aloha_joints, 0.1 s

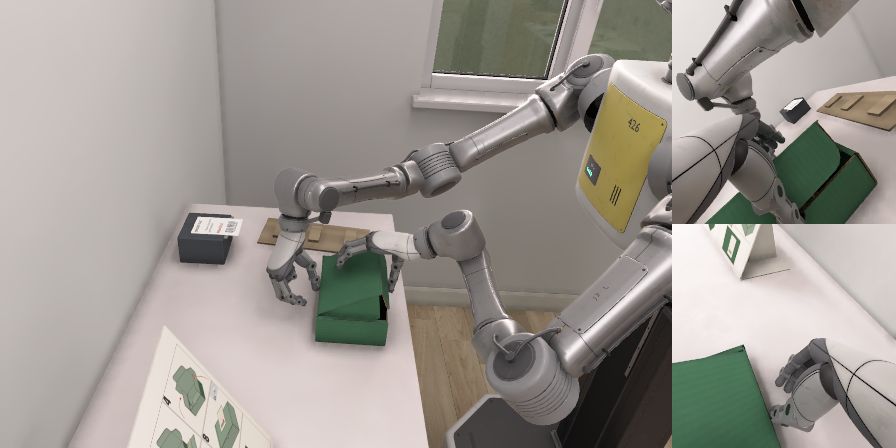R joints 55 6 -33 59 47 -86 10, 689 11 853, -48 -5 -88, 71 57 -42, 26, tips 15 28 135, 25 70 135, 7 69 135, -11 44 71. L joints 42 30 -79 116 -13 -78 82, 557 -22 894, 35 -9 -93, -90 26 -36, 104, tips 9 9 133, 25 -112 135, 6 -113 135, -11 -113 132. Torso joints 773. Base. Camera 658 918 1598, -2 -85 -53, -100 -1 6
[0.726, 0.524, -1.377, 2.030, -0.220, -1.358, 1.434, 1.00, 0.009, 0.009, 0.133, 0.025, -0.112, 0.135, 0.006, -0.113, 0.135, -0.011, -0.113, 0.132, 0.961, 0.100, -0.577, 1.022, 0.827, -1.503, 0.174, 0.25, 0.015, 0.028, 0.135, 0.025, 0.070, 0.135, 0.007, 0.069, 0.135, -0.011, 0.044, 0.071, 0.773, 0.000, 0.000, 0.000]

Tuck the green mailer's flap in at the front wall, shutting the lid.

[0.778, 0.574, -1.369, 2.036, -0.094, -1.215, 1.358, 1.00, 0.009, 0.008, 0.133, 0.025, -0.112, 0.135, 0.006, -0.113, 0.135, -0.011, -0.113, 0.132, 0.960, 0.100, -0.577, 1.024, 0.827, -1.505, 0.176, 0.25, 0.015, 0.028, 0.134, 0.025, 0.069, 0.135, 0.007, 0.069, 0.135, -0.011, 0.044, 0.071, 0.773, 0.000, 0.000, 0.000]
